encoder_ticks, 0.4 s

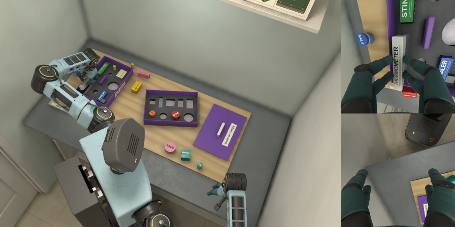R joints 77 68 -70 127 -89 99 129, 381 -237 201, 0 0 -100, -33 95 0, 112, tips 19 -66 131, 19 66 131, -19 66 131, -19 -66 131. L joints 61 126 -92 103 -96 64 -76, 145 671 102, -15 23 -96, 51 -82 -28, 15, tips 19 15 131, 19 -16 131, -19 -16 130, -19 16 130. Torso joints 701. Base. Camera -50 -452 1555, 28 43 -86, 87 -50 3
2927,2816,1253,3491,1037,3179,3521,112,19,-66,131,19,66,131,-19,66,131,-19,-66,131,2736,3485,1000,3223,960,2773,1180,15,19,15,131,19,-16,131,-19,-16,130,-19,16,130,701,0,0,2048

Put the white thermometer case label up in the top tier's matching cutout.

2927,2816,1253,3491,1037,3179,3521,112,19,-66,131,19,66,131,-19,66,131,-19,-66,131,2735,3486,1002,3229,959,2774,1186,0,19,8,128,19,-5,126,-19,-6,127,-19,6,126,701,0,0,2048
